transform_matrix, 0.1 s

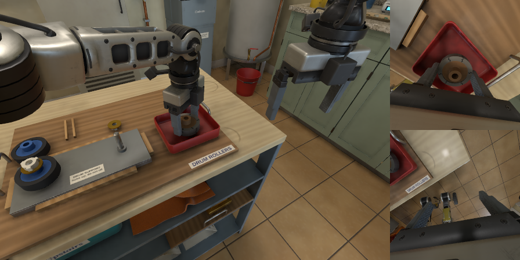R 374 -276 163, 0 0 -100, 0 -100 0, 110. L 511 -68 48, 0 0 -100, 74 -68 0, 73. Base. Camera 121 -16 386, 72 -14 -68, -19 -98 0
right matrix: 1.000 0.000 0.000 0.374 0.000 -1.000 0.000 -0.276 0.000 0.000 -1.000 0.163; gripper: 0.110
left matrix: 0.677 0.736 -0.005 0.511 0.736 -0.677 -0.005 -0.068 -0.007 0.000 -1.000 0.048; gripper: 0.073
base: 0.000 0.000 0.000

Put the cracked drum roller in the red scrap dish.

left matrix: 0.677 0.736 -0.004 0.511 0.736 -0.677 -0.005 -0.069 -0.007 0.001 -1.000 0.037; gripper: 0.063
